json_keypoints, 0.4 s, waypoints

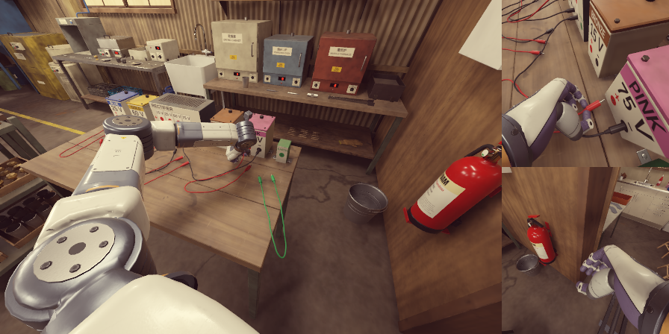R 525 -289 302, 42 28 -86, 55 -84 0, 22, tips 15 29 124, 21 65 126, 4 65 125, -12 66 122, -28 68 109. L 606 484 36, 55 -8 -83, 31 -91 29, 1, tips 18 -33 107, 19 -53 109, 7 -45 63, -10 -43 56, -22 -42 51. Base. Head 39 41. Camera 116 53 544, 59 47 -66, 62 -78 0
{"right": {"points": [474.6, -322.4, 405.8, 513.8, -271.3, 302.4, 536.7, -306.1, 302.2], "thumb": [15.1, 28.7, 124.4], "index": [21.0, 65.2, 125.7], "middle": [4.1, 65.3, 125.0], "ring": [-12.4, 66.2, 121.8], "little": [-27.5, 67.8, 109.2]}, "left": {"points": [539.4, 493.7, 135.5, 608.8, 475.0, 38.8, 602.3, 493.8, 32.8], "thumb": [17.7, -33.2, 107.5], "index": [19.0, -53.1, 109.0], "middle": [6.7, -44.9, 62.8], "ring": [-10.3, -42.9, 55.6], "little": [-21.9, -41.6, 51.0]}, "base": [0.0, 0.0, 0.000], "head": [0.674, 0.719]}

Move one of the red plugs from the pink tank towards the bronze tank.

{"right": {"points": [474.6, -322.4, 405.8, 513.9, -271.5, 302.4, 536.6, -306.0, 302.2], "thumb": [15.0, 28.4, 124.4], "index": [21.0, 65.1, 126.0], "middle": [4.1, 64.8, 125.5], "ring": [-12.5, 66.4, 121.8], "little": [-27.4, 67.7, 109.2]}, "left": {"points": [516.0, 502.5, 151.8, 582.5, 492.1, 52.0, 576.5, 510.7, 48.0], "thumb": [17.7, -39.2, 103.5], "index": [20.5, -44.6, 104.0], "middle": [6.7, -45.0, 62.7], "ring": [-10.6, -43.4, 55.3], "little": [-21.5, -41.5, 51.0]}}
